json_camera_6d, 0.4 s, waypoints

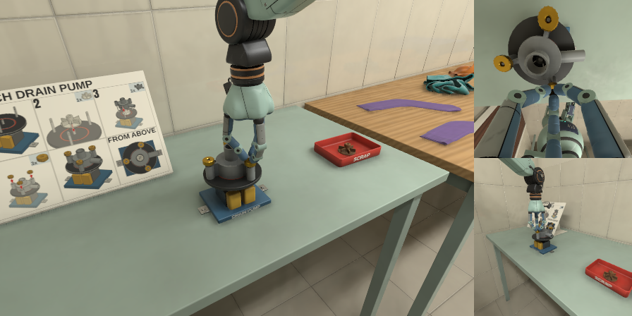R 27 -8 552, 6 86 51, 99 0 -10, 8, tips 0 -12 147, 11 4 147, -9 7 146. Camera 422, -5 -86 -51
{"arm": {"position": [0.027, -0.008, 0.552], "rotation": [0.088, -0.515, 0.852, 0.995, -0.002, -0.104], "gripper": 0.008, "thumb": [0.000, -0.012, 0.147], "index": [0.011, 0.004, 0.147], "middle": [-0.009, 0.007, 0.146]}}

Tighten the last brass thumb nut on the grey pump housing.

{"arm": {"position": [0.027, -0.009, 0.550], "rotation": [0.562, -0.444, 0.698, 0.826, 0.249, -0.506], "gripper": 0.016, "thumb": [0.000, -0.017, 0.146], "index": [0.014, 0.012, 0.147], "middle": [-0.017, 0.009, 0.147]}}
